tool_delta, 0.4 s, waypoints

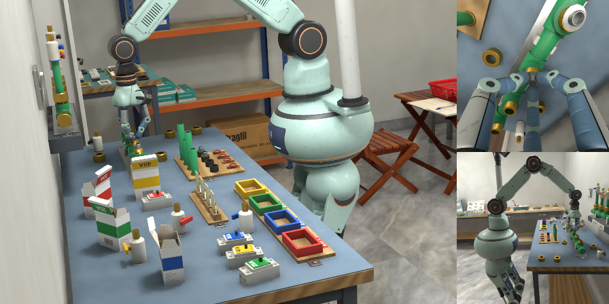R -316 469 1704, 0 100 0, -96 0 -29, 13, tips 0 -15 147, 12 7 147, -12 8 147. Base. Camera 574, -2 30 95, 100 8 0

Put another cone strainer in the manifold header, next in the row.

R500500500500500500510t500495500i504502500m496502500
